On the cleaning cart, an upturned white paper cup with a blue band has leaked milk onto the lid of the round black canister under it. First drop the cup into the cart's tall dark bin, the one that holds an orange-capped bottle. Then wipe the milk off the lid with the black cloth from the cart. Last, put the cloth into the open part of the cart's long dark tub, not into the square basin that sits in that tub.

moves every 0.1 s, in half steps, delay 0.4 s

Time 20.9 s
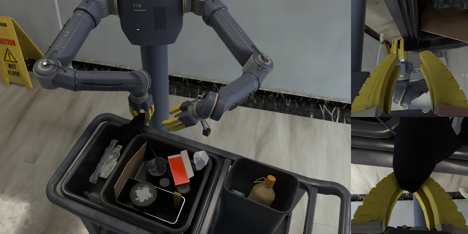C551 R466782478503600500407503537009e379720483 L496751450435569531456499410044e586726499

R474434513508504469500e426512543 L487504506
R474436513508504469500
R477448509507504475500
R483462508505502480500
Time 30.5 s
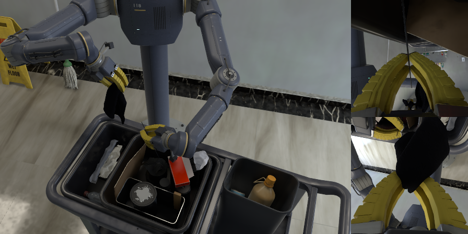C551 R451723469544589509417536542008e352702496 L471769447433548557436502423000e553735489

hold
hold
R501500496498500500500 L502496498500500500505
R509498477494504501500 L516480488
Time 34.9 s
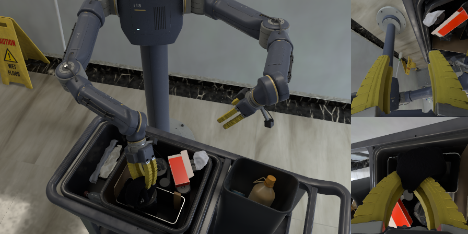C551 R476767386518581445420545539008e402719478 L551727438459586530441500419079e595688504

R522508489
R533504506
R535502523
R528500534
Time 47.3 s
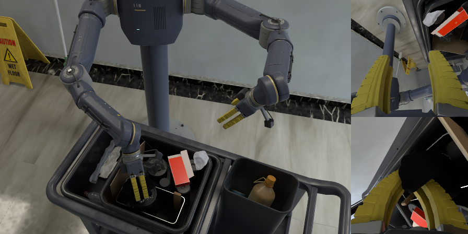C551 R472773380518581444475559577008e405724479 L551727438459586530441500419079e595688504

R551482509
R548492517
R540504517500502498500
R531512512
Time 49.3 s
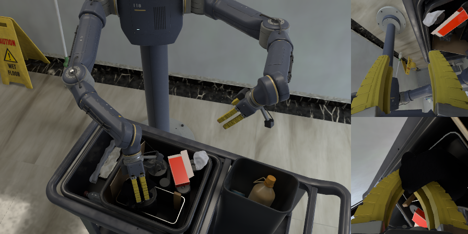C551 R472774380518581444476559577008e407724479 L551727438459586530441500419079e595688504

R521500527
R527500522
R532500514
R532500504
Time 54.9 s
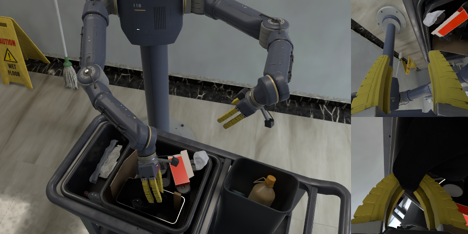C551 R486775378518581445513554583008e421724479 L552727439459586530441500419079e595688504

R465506493
R468504500
R469504506
R472502510
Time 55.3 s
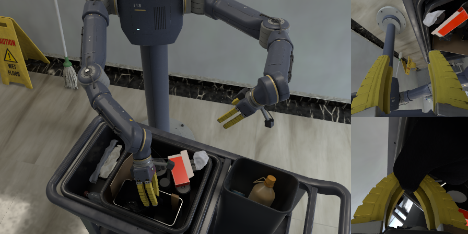C551 R481774375518581445513554583008e422724479 L552727439459586530441500419079e595688504

R478502517
R481502522
R487502524
R494502527
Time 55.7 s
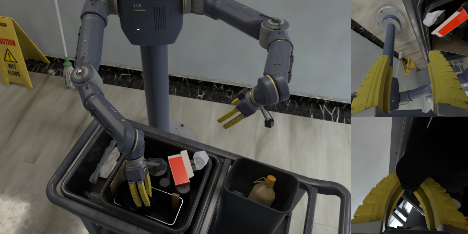C551 R475775375518581444513554583008e415725479 L552727438459586530441500419079e595688504

R500502528
R506504529
R512504528
R519502525
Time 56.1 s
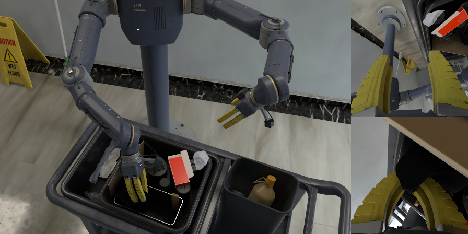C551 R471775380518581444513555583008e406725479 L552727438459586530441500419079e595688504

R521502521
R526502516
R529504510
R532504504
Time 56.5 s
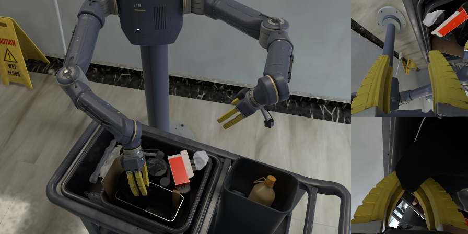C551 R473775386518581444513555583007e401726480 L552727439459586530441500419079e595688504

R531504498
R531504492
R528504486
R523502481
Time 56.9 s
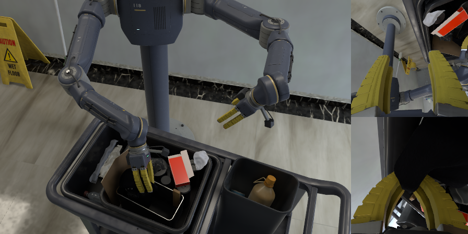C551 R478775388518581444513554583007e403726479 L552727439459586530441500419079e595688504

R511502479
R496502481
R481502491
R470502498
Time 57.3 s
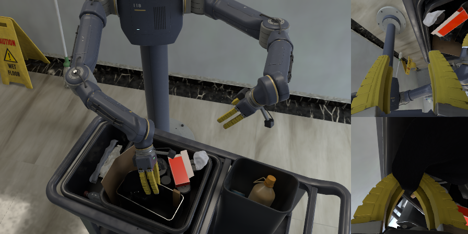C551 R483775386518581444513554583008e410725479 L552727439459586530441500419079e595688504

R465504503
R465504503
R465506503
R466506501
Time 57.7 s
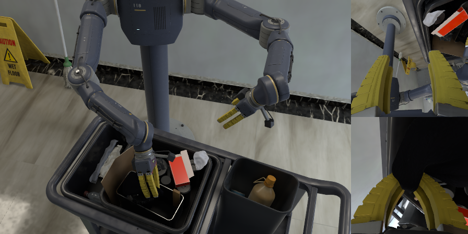C551 R481775383518581444513554583008e412725479 L552727438459586530441500419079e595688504

R478504501
hold
hold
hold
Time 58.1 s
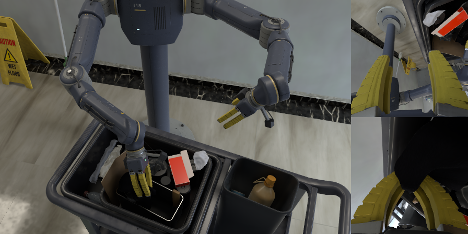C551 R474775384518581444513554583008e404725479 L552727438459586530441500419079e595688504

hold
hold
hold
hold
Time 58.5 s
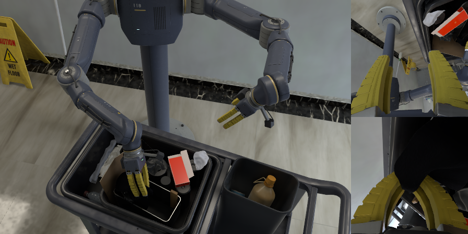C551 R472775385518581444513554583008e402725479 L552727439459586530441500419079e595688504

hold
hold
hold
R509502495
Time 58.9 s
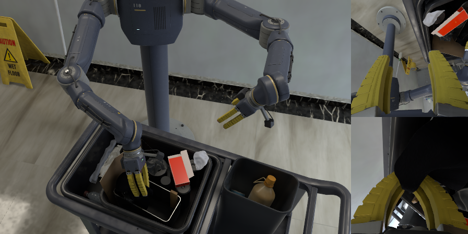C551 R472775385518581444513554583008e402725479 L551727438459586530441500419079e595688504

R517502490
R524502487
R524504487
R524504489
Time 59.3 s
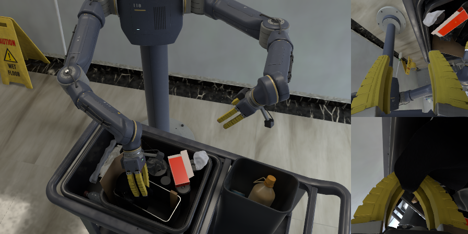C551 R472775384518581444513554583008e402725479 L551727439459586530441500419079e595688504

R524504489
R524504489
R522504489
R515504494
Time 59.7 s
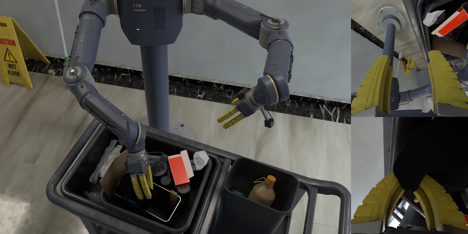C551 R477775382518581445513554583007e408725479 L552727439459586530441500419079e595688504

R506498497
R502476498e498496500
R502452498
R504434501
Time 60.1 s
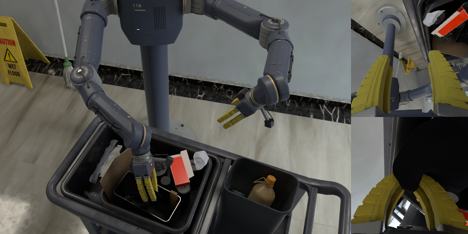C551 R481775380518581444513554583008e414724479 L552727439459586530441500419079e595688504

R503426504498500500500
R505426511497494506500
R504426515496486512500
R507422521496478516500
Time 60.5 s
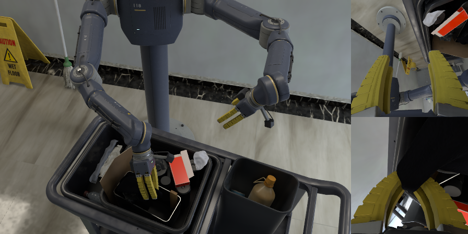C551 R482768380518581444513554583008e415723478 L552727438459586530441500419079e595688504

R510420530496472518500
R511426540495470522500
R514434548495470522500
R518446559493470521500
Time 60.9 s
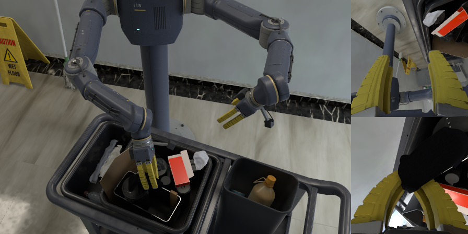C551 R483752382517581443504557582008e413713477 L552727438459586530441500419079e595688504

R520456565495470520500
R517470557496476516500
R513482542498484512500e490482503
R507494523
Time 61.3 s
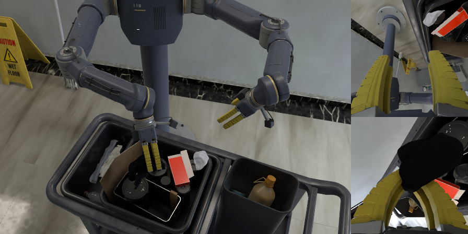C551 R485737391518581443478559577008e408700477 L552727438459586530441500419079e595688504

R503498506500496502500
R500500500
hold
hold
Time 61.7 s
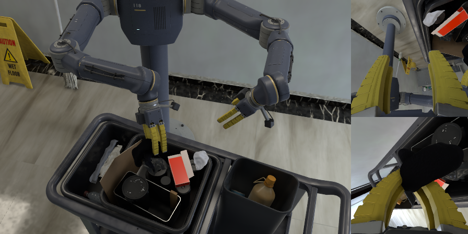C551 R489731402518581444461558571008e404693478 L552727438459586530441500419079e595688504

hold
R500500500500498502500
hold
hold
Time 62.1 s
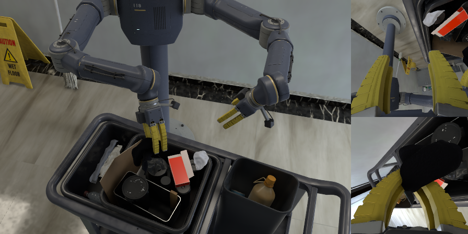C551 R489731403518581444460558571008e403693478 L552727438459586530441500419079e595688504

hold
hold
hold
hold
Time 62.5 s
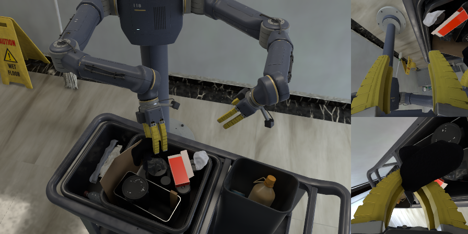C551 R489731403518581444459558571008e404693478 L552727438459586530441500419079e595688504

hold
hold
hold
hold
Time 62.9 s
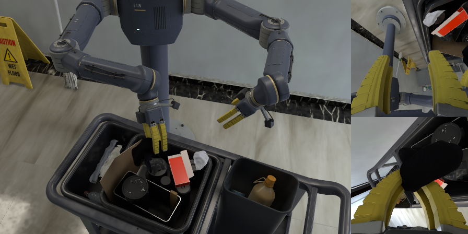C551 R489731403518581444459558571008e404693478 L552727438459586530441500419079e595688504

hold
hold
hold
hold
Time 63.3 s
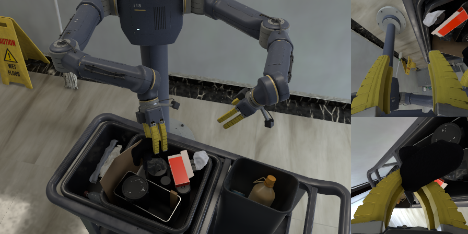C551 R489731403518581444459558571008e404693478 L552727438459586530441500419079e595688504

hold
hold
hold
hold
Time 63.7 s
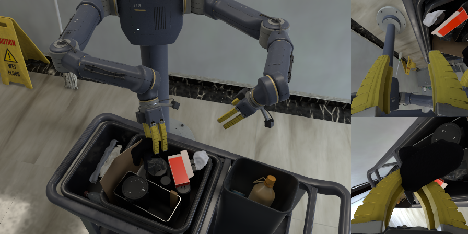C551 R489731403518581444459558571008e404693478 L552727438459586530441500419079e595688504

hold
hold
hold
hold
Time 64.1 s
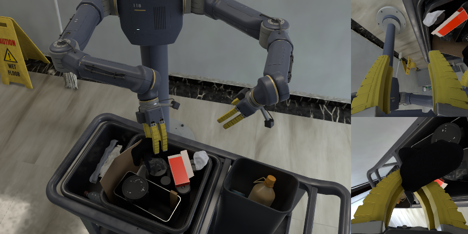C551 R489731403518581444459558571008e404693478 L552727438459586530441500419079e595688504

hold
hold
hold
hold
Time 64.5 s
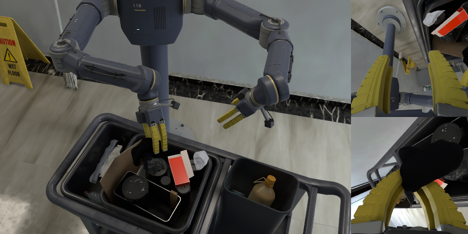C551 R489731403518581444459558571008e404693478 L552727438459586530441500419079e595688504

hold
hold
hold
hold
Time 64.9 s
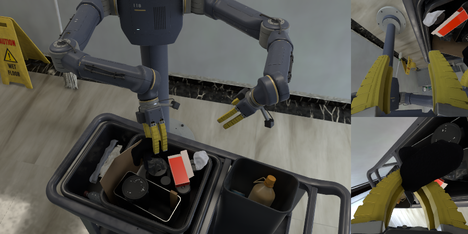C551 R489731403518581444459558571008e404693478 L552727438459586530441500419079e595688504

hold
hold
hold
hold
